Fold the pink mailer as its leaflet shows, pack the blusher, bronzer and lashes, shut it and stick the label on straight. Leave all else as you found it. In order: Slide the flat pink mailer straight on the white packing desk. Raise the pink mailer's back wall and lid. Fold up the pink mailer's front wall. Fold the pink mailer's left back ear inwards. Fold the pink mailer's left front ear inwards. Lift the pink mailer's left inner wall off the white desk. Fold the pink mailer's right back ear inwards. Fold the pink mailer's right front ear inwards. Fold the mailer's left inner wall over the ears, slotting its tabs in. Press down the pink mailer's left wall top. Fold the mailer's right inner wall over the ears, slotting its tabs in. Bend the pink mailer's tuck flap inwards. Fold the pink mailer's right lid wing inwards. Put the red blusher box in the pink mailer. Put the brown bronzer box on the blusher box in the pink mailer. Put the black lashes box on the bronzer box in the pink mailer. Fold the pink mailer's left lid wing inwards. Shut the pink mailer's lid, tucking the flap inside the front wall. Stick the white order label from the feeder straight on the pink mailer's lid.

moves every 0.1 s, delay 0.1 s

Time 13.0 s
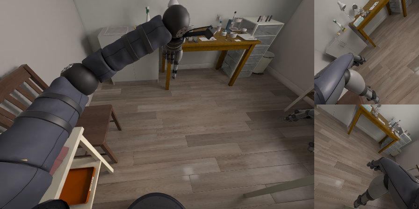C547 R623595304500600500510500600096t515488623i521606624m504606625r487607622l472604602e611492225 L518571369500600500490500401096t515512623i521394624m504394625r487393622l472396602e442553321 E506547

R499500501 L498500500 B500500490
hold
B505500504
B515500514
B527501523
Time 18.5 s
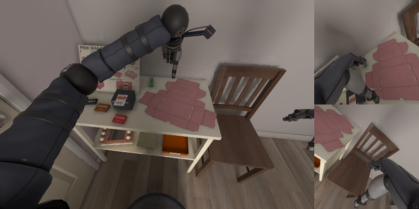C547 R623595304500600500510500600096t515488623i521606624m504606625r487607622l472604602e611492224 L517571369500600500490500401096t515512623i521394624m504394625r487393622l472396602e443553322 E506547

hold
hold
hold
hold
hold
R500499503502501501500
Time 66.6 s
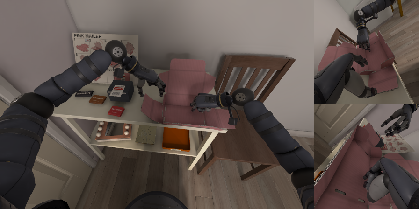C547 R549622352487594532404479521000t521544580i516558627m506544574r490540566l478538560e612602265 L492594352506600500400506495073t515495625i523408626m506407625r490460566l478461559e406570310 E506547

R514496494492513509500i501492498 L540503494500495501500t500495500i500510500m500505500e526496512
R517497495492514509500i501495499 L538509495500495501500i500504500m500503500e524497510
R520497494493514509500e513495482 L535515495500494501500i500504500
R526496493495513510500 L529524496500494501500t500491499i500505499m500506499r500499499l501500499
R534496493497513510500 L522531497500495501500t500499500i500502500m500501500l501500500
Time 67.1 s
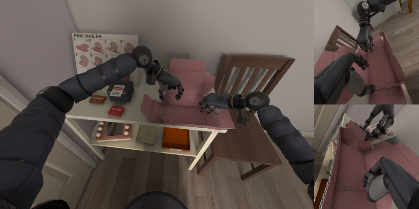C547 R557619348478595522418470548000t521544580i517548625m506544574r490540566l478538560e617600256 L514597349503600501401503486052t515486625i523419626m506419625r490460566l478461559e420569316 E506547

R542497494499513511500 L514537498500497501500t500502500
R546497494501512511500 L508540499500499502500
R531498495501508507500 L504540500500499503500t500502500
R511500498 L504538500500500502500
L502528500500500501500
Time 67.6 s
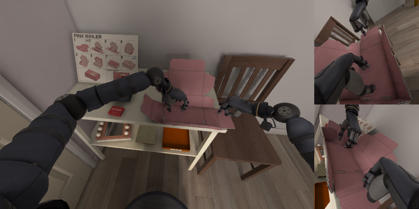C547 R578617345464590527440456567000t521544580i517548624m506544574r490540566l478538560e624598242 L523617348499600500402499479050t515485624i523421626m506421625r490460566l479461559e426578316 E506547

L500516500
L499510500i500499500
L498513500
L498513500
L498513500
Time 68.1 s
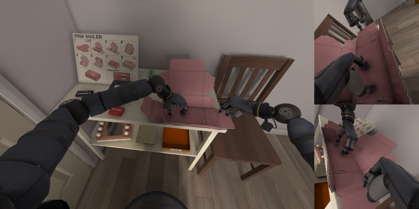C547 R578617345465590527440456567000t521544580i517548624m506544574r490540566l478538560e624598242 L525624349500600501402500479049t515486624i523422625m506422625r490460566l479461559e428582316 E506547

Li501497500
Lm500498501
hold
hold
R501501502 Li501496501m500497501
R501502503
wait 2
R500501501 Li500495501
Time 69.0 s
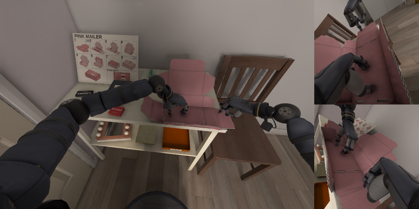C547 R578617346465590527440456567000t521544580i517548624m506544574r490540566l478538560e624599242 L525624349500600501402500479049t515486624i524422625m506421625r490460566l479461559e428582316 E506547

hold
R504502507500501502500 Lm500496502
R511502519501504506500 Lt500500501
R514504532502506508500 Li501495501
R513506542501505507500 Li501494501
R509510547500503506500
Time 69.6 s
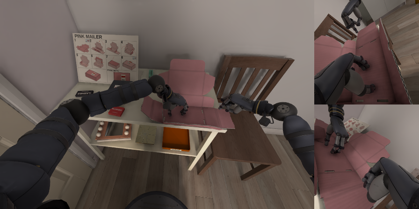C547 R582617353460586530446451569000t521544580i517548624m506544574r490540566l478538560e621602247 L525624349500600501402500479049t515485625i523422625m506421625r490460566l479461559e428582316 E506547

R504516547500501505500
R495516537500501503500 Lt500501500
R483509520
R481498501 Li501493500
R490488483501503499500 Lm499495501
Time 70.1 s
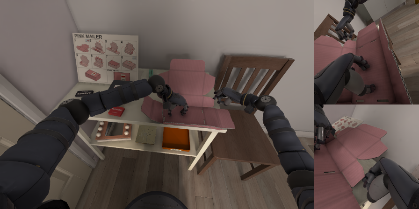C547 R579622372454583531452447570000t521544580i517548624m506544574r490540566l478538560e610605265 L525624349500600501402501479049t515485625i524422626m507421625r490460566l479461559e428582316 E506547

R496486471502504498500i500499500
R493492463504504499500i500498499e520500457
R485497464505503500500i500499500 Lt500501499
R476498471506503500500
R469497483507503501500 Lm500495501
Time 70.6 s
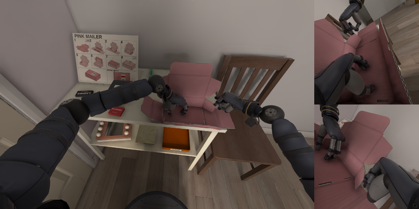C547 R574617357458582539455444570000t521544580i518546624m506544574r490540566l478538560e618605247 L525624349500600501402500479050t515485624i524421625m506421625r490460566l479461559e428582316 E506547

R466497496508503501500 Lt500501500
R467498507507504501500i499502501
R471500516506504500500
R476502522505504499500 Lt500501501
R483505527503504498500
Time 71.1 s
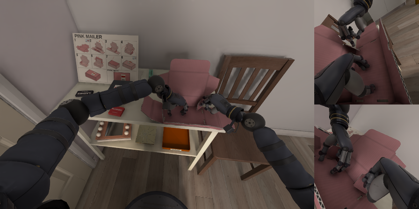C547 R555615357461575554461434564000t521544580i517547624m506544574r490540566l478538560e613611244 L525624349501600501402501479050t515486624i524420625m506421625r490460566l479461559e428582316 E506547

R490505525502504498500
R496504514
R502501499499502499500
R509496486498502498500 Lt499502501i500495501m500496502
R516493479496502497500i500499500
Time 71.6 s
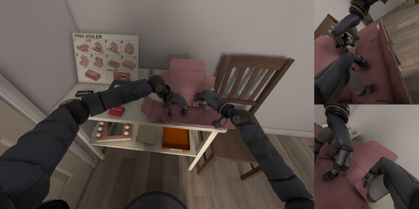C547 R552615363466575557462434565000t521544580i517548625m506544574r490540566l478538560e606616250 L525624349500600501402500479050t515485624i524420625m506420625r490460566l479461559e428582316 E506547

R523493480493502495500
R529496487490501494500
R532499495488501494500
R533501493489498494500i500501500e521477498 Lt500503499
R533502481491491495500e525473486 Lm501495501
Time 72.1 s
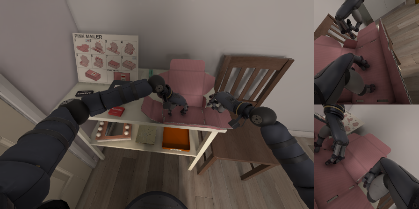C547 R567613354476586545458449575000t521544580i517547624m506544574r490540566l478538560e615609244 L525624349500600501402500479050t515485625i524421626m506421626r490460566l479461559e428582316 E506547

R531504469493486497500e527471476 Li500494500
R528504464495485497500i500502501e522475472 L499513500499500503500
R519507461497487498500i500502501e515481468 L499513500
R505513458498491499500
R496517456499494500500
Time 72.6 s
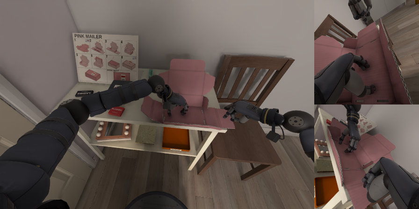C547 R580615334473591531439459568000t521544580i518547624m506544574r490540566l478538560e627595231 L525624349501600501402501479051t515487624i524421625m506421625r490460566l479461559e428582316 E506547

R494517456499495500500
R489513466499496500500
R477506488 Lt500500501
R478499510499499500500
R493492525
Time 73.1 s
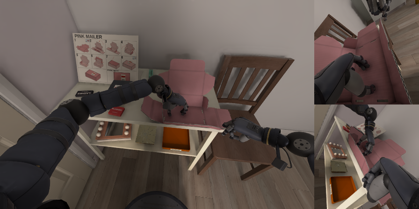C547 R572620318471591529434459563000t521544580i518547624m506544574r490540566l478538560e627593215 L525624349501600501402501479051t515486624i524420625m506420625r490460566l479461559e428582316 E506547

R504491534498500499500 Li500495500
R503494540497500498500i499501500
R494496541497500498500
R483496536498500498500
R474496526498500497500i499502501
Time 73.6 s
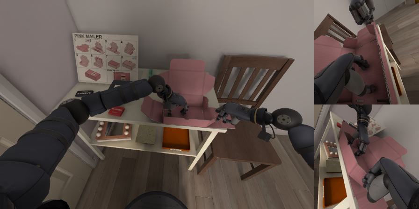C547 R570617336474593524433464565000t521544580i518545624m506544574r490540566l478538560e627596236 L525624349500600501402500479051t515486625i524420625m506420625r490460566l479461559e428582316 E506547

R468495514498501497500
R467496503498501498500i499503501
R468499493498500498500i499504501 Lt500500499
R476501490498500498500
R489501495 Li500496501
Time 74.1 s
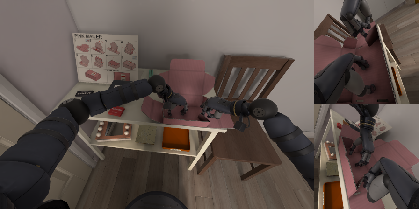C547 R553614339479595521431470566000t521544580i517548624m506544574r490540566l478538560e621600250 L525624349500600501402500479051t515487624i524420625m506421625r490460566l479461559e428582316 E506547

R498501500 Lt500499500
Ri499500500 Lm501496502
Lt500499501i499496501
Ri500499500
Ri500498500 Lt500498501
R501502502i500499500
Lt500498500i500495500
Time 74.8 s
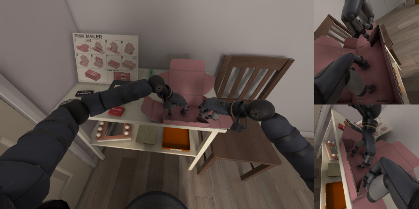C547 R552614338479596520431471566000t521544580i517548625m506544574r490540566l478538560e620601250 L525624349501600501402501479051t515486625i524421626m507420626r490460566l479461559e428582316 E506547

Ri500501500
hold
hold
R493504490i499503501 Lm500498502
R487506481499500499500
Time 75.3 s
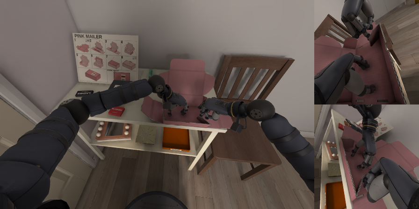C547 R552614338479596520431471566000t521544580i518546624m506544574r490540566l478538560e620601250 L525624349500600501402500479051t515486625i524421626m507419625r490460566l479461559e428582316 E506547

R491505486i499503501 Lt500498499m500498501
R499501498 Lt501497499
R508497511
R517493519 Li500496500
R526494520i500499500 Lm500499501
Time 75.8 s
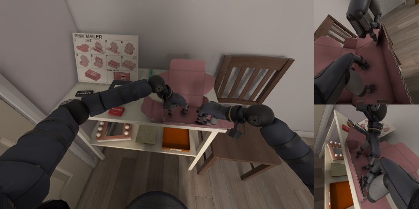C547 R550615334480596520431472567000t521544580i517550625m506544574r490540566l478538560e621601249 L525624349501600501402501479050t515485624i523420625m507420625r490460566l479461559e428582316 E506547

R532496515
R534499507i500499500
R534500501498501501500i500499500 L498513500t500499501m499499502
R536497498489508509500 Li501496500
R536494499479515518500
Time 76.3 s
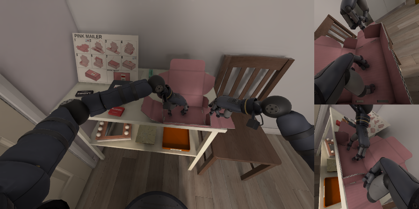C547 R566612339480596519431472567000t521544580i517548625m506544574r490540566l478538560e625595246 L525624349501600501402501479050t515485624i523420625m507420625r490460566l479461559e428582316 E506547

R528495506478518524500
R517498514481519527500 Lt501499500i500500501m500499501
R508501519482519529500 Lt501499500m500499502
R505501521484520529500 Li500501500
R503502521485520529500 Li500502500
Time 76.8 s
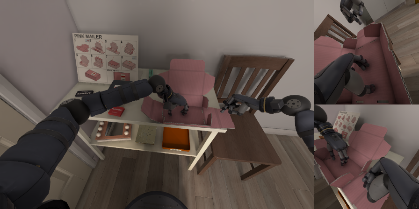C547 R577609342440580498469479593000t521544580i517548625m506544574r490540566l478538560e625595245 L525624349500600501402500479052t515486625i524417626m506421625r490460566l479461559e428582316 E506547

R503502519486519527500
R501503512491511517500 Li499503500
R500502505497504505500 Li499503500m500498501
Li499504500
hold
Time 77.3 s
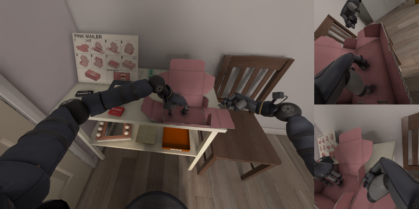C547 R577609349415553504500493600000t521544580i517548625m506544574r490540566l478538560e621601245 L525624349500600501402501479052t515486624i524418626m506421625r490460566l479461559e428582316 E506547

Li499505500
Lt502498500
R499501502 Li499506500
hold
Li499507499
Lm500497501
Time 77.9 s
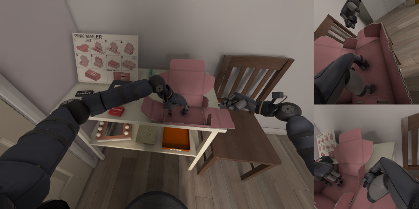C547 R577608349415553504500493600000t521544580i517548625m506544574r490540566l478538560e621601245 L525624349500600501402501479052t515486624i524418626m506421625r490460566l479461559e428582316 E506547

Li499507499
Li499503500
Rt499500503i499505502m500500501 Lm500498502
Rt497496521i498526504m500503511r500500505l500500501 Li500501501
Rt496474539i499554498m498527534r498509529l500499514 Li500500501
Rt496443534i502567486m498564537r497547547l497522541 Li500499501
